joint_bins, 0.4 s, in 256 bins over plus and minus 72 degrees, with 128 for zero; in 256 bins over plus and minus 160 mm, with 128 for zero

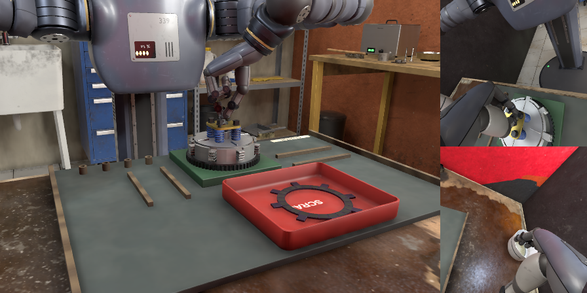R joints 111 69 -72 117 -102 106 -117, 462 -347 296, 0 0 -100, 92 -39 0, 96, tips 15 -12 123, 21 106 124, 4 106 125, -13 107 122, -28 104 102. L joints 97 34 -96 98 130 -74 -73, 434 55 108, 2 -1 -100, 64 77 1, 0, tips 11 -46 120, 16 -55 125, 7 -45 63, -11 -43 56, -22 -41 51. Torso joints 519. Camera 1061 -232 268, -87 38 -31, 40 92 2

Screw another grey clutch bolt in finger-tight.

128 128 128 128 128 128 128 255 128 128 128 128 128 128 128 128 128 128 128 128 128 128 128 126 103 130 108 124 81 63 0 128 128 128 128 128 128 128 128 128 128 128 128 128 128 128 128
